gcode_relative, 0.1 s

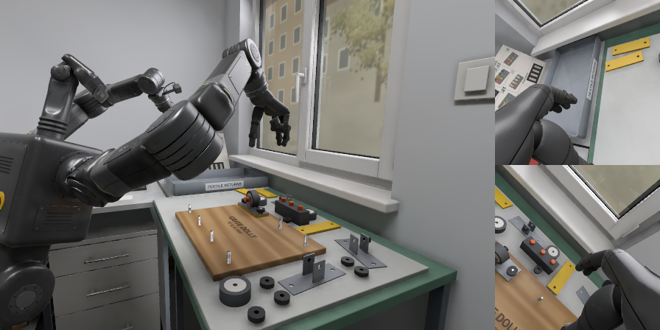R 392 -516 288, -1 1 -100, 92 -39 -1, 92, tips 15 -6 124, 23 100 125, 6 101 125, -10 40 66, -21 39 60. L 497 -86 278, 0 0 -100, -100 0 0, 96, tips 15 12 123, 21 -106 124, 4 -106 125, -13 -107 122, -28 -104 102. Base. Camera -259 -816 335, 86 48 -15, 49 -87 2

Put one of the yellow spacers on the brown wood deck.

T1 G91 G1 X10.1 Y-10.3 Z-15.8 A-0.1 B-0.1 C-7.9 S91.8
